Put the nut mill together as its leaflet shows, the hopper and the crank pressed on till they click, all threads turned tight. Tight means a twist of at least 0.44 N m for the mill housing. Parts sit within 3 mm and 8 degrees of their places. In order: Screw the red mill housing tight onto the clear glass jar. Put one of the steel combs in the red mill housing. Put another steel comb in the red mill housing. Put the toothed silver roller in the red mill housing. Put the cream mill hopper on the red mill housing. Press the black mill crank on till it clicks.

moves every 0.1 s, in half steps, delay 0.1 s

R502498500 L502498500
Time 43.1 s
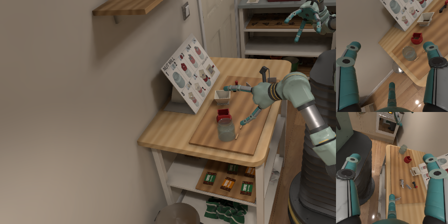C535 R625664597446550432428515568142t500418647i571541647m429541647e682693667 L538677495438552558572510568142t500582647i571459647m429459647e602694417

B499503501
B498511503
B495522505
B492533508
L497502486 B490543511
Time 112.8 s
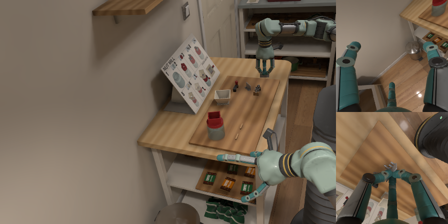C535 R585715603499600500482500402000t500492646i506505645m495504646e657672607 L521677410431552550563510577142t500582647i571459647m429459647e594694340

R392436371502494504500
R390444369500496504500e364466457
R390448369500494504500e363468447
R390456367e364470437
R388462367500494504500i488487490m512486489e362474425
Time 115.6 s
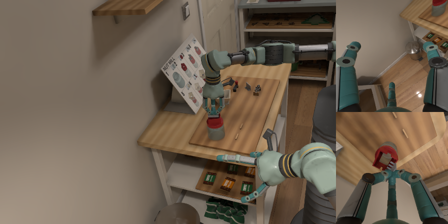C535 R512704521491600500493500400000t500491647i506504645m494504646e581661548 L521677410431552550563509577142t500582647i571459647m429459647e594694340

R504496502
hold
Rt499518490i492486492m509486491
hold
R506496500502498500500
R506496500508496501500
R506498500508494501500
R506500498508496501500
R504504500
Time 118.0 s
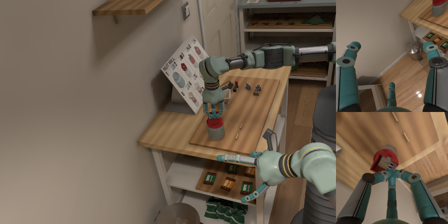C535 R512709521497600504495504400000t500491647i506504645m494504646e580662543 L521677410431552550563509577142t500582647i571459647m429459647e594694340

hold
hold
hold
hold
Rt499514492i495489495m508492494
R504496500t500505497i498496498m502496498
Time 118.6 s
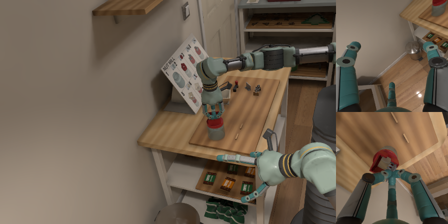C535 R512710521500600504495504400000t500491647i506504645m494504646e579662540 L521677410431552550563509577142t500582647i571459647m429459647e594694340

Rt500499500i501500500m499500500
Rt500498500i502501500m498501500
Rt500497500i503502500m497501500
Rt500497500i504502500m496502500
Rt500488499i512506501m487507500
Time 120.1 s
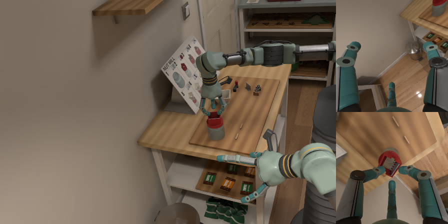C535 R513704526500600504489504401036t500474647i522513646m477513646e580658544 L521677410431552550563509577142t500582647i571459647m429459647e594694340

R554526662498552502500
R558530660498554502500
R566532656498554502500
R572532655498554502500
R580532653498554500500
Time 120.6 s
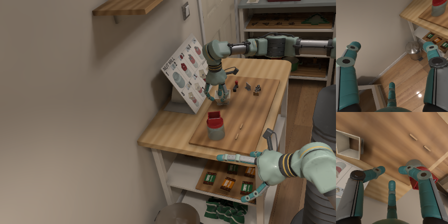C535 R522709556500600503457502410036t500474647i522513646m477513646e591662568 L521677410431552550563510577142t500582647i571459647m429459647e594694340

R587534650498554500500
R593534644498554500500
R599534641500554502500
R606534635500556502500
R612534629498556500500
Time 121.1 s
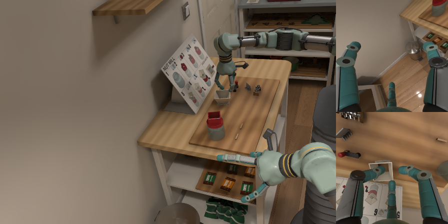C535 R538715584500600501428501430036t500474647i522513646m477513646e608666587 L521677410431552550563509577142t500582647i571459647m429459647e594694340

R615532621498554500500
R613530611498552500500
R600526595498544500500
R583520575500536500500
R563516556500528500500
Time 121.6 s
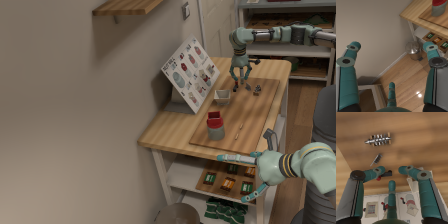C535 R558722607500600500409500459036t500474647i522513646m477513646e629669600 L521677410431552550563509577142t500582647i571459647m429459647e594694340

R546510539500520500500
R529506524
R517502513
hold
hold
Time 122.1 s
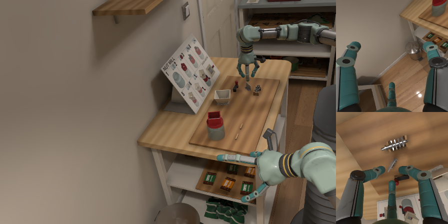C535 R567724614500600500404500471036t500474647i522513646m477513646e637670603 L521677410431552550563509577142t500582647i571459647m429459647e594694340

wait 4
R502498498
hold
hold
hold
R500514498t500505500i496498500m504498500
R498532498500498500500
R498548498t500505500
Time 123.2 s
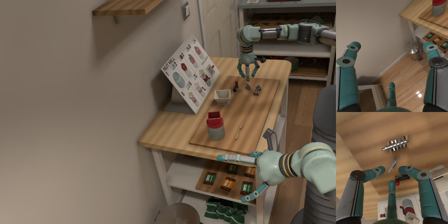C535 R567725615500600500404500472035t500474647i522513646m478513646e637670603 L521677410431552550563510577142t500582647i571459647m429459647e594694340

R498552498500496500500t500505500i496498500m504498500
R500548498t500505500i496498500m503498500
R502538498t500505500i496498500m504498500
R502524500t500505500i496497500m504498500
R502510500t500505500i496497500m504498500
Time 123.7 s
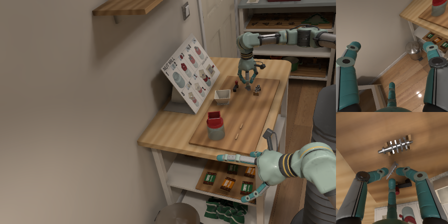C535 R567734614501600500405500470021t500483647i516510646m483510646e636675602 L521677410431552550563509577142t500582647i571459647m429459647e594694340

Rt500505500i496497500m504497500
Rt500505500i496498500m504497500
Rt500505500i496498500m504497500
Rt500505500i496498500m504498500
Rt500500499i496497500m504497500
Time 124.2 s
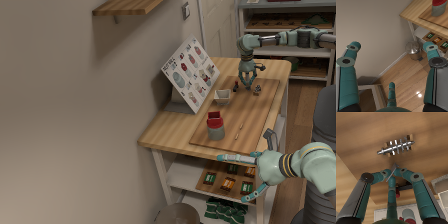C535 R567736614500600500405500470008t500490647i511506647m489507647e636676601 L521677410431552550563510577142t500582647i571459647m429459647e594694340

Ri500499500m505497500
Rt500499499i501500499m505496499
Rm505496499
Rt500507497i491495496m506496496
Rt500513493i484490491m512493491
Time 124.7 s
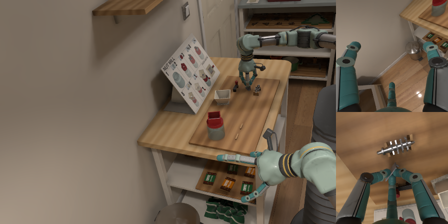C535 R567736614500600500405500470004t500488647i510506646m493504647e636676601 L521677410431552550563509577142t500582647i571459647m429459647e594694340

Rt500517491i480488488m516490487
Ri482489488
R502494500t500514492m517490487
R502476500
R500450496
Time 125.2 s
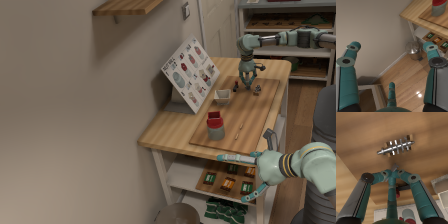C535 R567736614500600500405500470000t500491646i505504645m494504646e636676601 L521677410431552550563510577142t500582647i571459647m429459647e594694340

R486420473500490502500
R467398446500478502500
R449392415500464504500e449454487
R435396394500456502500e435454476
R427404379502450504500e422462467
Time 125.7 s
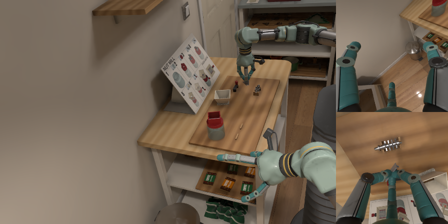C535 R563722608499600500407499462000t500491646i505504645m495504646e633670602 L521677410431552550563510577142t500582647i571459647m429459647e594694340

R424412373502448502500
R420420369502446504500
R418430365502444504500
R417442360502442504500
R415452358502442504500
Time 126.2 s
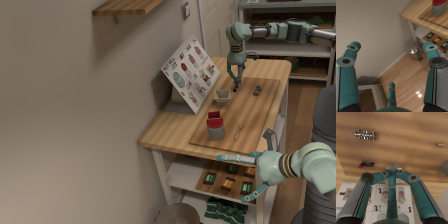C535 R547706585497600500425498433000t500491646i505504645m495504646e618662594 L521677410431552550563509577142t500582647i571459647m429459647e594694340

R413464356502440504500
R413474356504440504500
R413486356504440506500e399506389
R415498358504440506500e405520382
R422510369504446504500e415524380
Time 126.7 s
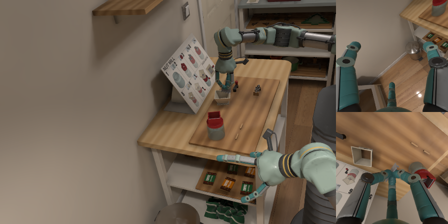C535 R530700558495600501457498410000t500491646i505504645m495504646e599658578 L521677410431552550563509577142t500582647i571459647m429459647e594694340

R431516383504452504500
R446514406504462504500
R459512427502470504500
R471508448502478504500
R480506463500484502500
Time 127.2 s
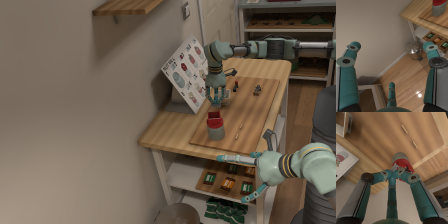C535 R516702537492600501486500401000t500491646i505504645m495504646e586662559 L521677410431552550563509577142t500582647i571459647m429459647e594694340

R489502477500490502500
R497500488
hold
hold
hold
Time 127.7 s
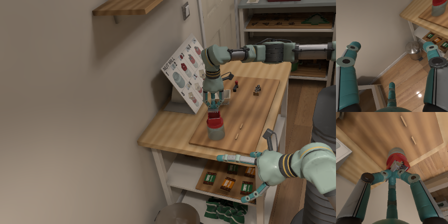C535 R513704532491600500493500400000t500491646i505504645m495504646e583662554 L521677410431552550563509577142t500582647i571459647m429459647e594694340

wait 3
R504496502
hold
hold
R504502500502498498500
R504508500504496496500
R504512498
R504512500
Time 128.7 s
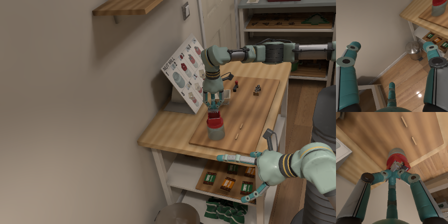C535 R513704532492600501494501400000t500491646i505504645m495504646e583663553 L521677410431552550563509577142t500582647i571459647m429459647e594694340

R506508500502498500500
R508506501
R510504501500498500500
R508506501500498500500
R504506500500498498500
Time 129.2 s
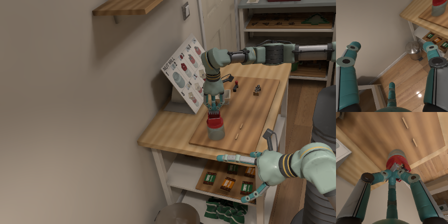C535 R514706532493600502496502400000t500491646i505504645m495504646e583664553 L521677410431552550563509577142t500582647i571459647m429459647e594694340

R502508502500500494500
R500508502499502492500
R500508502499502490500
R498510502499502490500
R500508502499500490500
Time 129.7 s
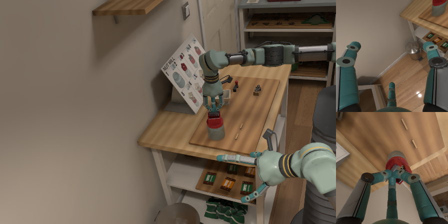C535 R513708532497600502495502400000t500491646i505504645m495504646e582664551 L521677410431552550563509577142t500582647i571459647m429459647e594694340

R500506500
R502502500500500496500
hold
hold
hold
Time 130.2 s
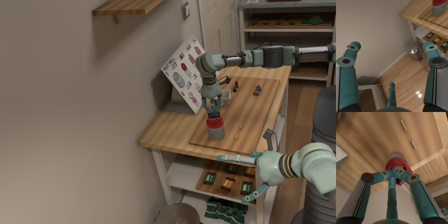C535 R513710532501600501495502400000t500491646i505504645m495504646e581663546 L521677410431552550563509577142t500582647i571459647m429459647e594694340

hold
Rt500507497i491494495m509495495
Rt500499500i499500500m501500500
R504496502t500498500i501501500m499501500
Rt500498499i502501499m498501499
Rt500497499i503502499m497502499
R504496500t500492500i508504500m492504500
Rt500485501i514507501m486508501
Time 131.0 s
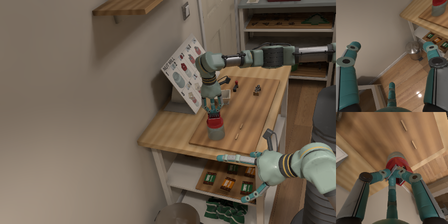C535 R513710532501600502495502400005t500487646i508506645m492505646e580663546 L521677410431552550563509577142t500582647i571459647m429459647e594694340

Rt500489501m487507501
Ri509504501
hold
R504484500t500494500i507504500m494503500
R504464500t500486500i513507500m487507500
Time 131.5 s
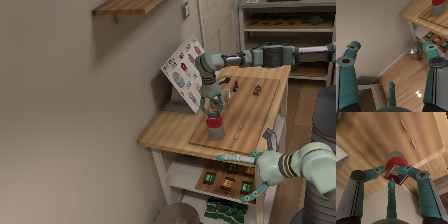C535 R513710532501600502495502400034t500474647i521512647m478513647e580663546 L521677410431552550563509577142t500582647i571459647m429459647e594694340

R517450517502492502500t500478500i519511500m481511500
R541452545504480504500t500474500i523513500m477513500
R566466572505468508500t500480500i519511500m481511500
R590486600505456510500
R605502615507448512500
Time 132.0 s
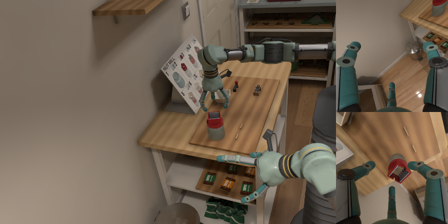C535 R516703537499600503503503400089t500446647i545526647m455526647e583661554 L521677410431552550563509577142t500582647i571459647m429459647e594694340

R614514623509444511500
R618522626511442511500e614568631
R618528626513442511500
R616536628513442511500
R614540627515444511500
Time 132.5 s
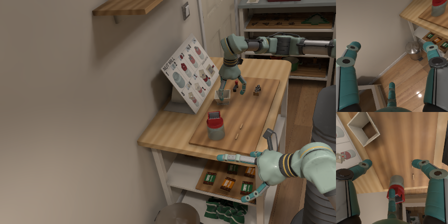C535 R536706559489599507537511408100t500442647i550529647m450529647e603671582 L521677410431552550563509577142t500582647i571459647m429459647e594694340

R614546627517444509500e641574577
R612552625519444509500e644576563
R610556623519446509500e647580547
R607560619520448507500e642586529
R601558613520450507500e635582515
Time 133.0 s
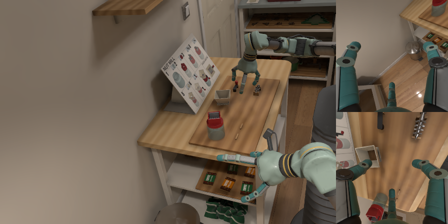C535 R557715583478597512566523429100t500442647i550529647m450529647e630686596 L521677410431552550563509577142t500582647i571459647m429459647e594694340

R588552598518458505500e616570505
R573544579516464505500e596556498
R554534560512474503500e570540496
R541524545510480503500e552528495
R526514528
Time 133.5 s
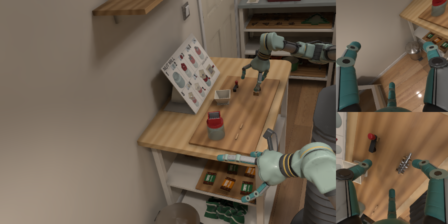C535 R572725601471595515581532452100t500442647i550529647m450529647e653699598 L521677410431552550563509577142t500582647i571459647m429459647e594694340

hold
hold
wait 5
R500498498
hold
hold
